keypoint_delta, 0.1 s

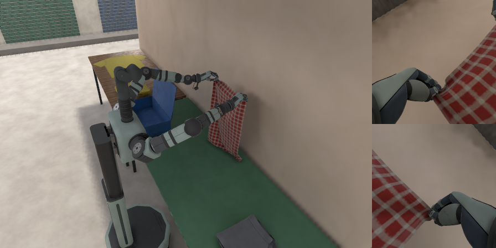R 364 750 1272, 72 49 50, 39 -87 29, 0, tips 13 44 101, 14 49 106, 2 45 104, -10 41 102. L 227 753 1542, 86 49 10, -49 87 -5, 0, tips 11 -44 101, 18 -45 105, 2 -47 105, -11 -41 102. Base. Camera 1330, 1 59 80, 100 -2 0

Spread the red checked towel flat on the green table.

R485513492496508499497509500t503517490i502480491m501494497r500500500 L485513494495508497496509497t505483490i499516492m502508496r500500500 B500500500
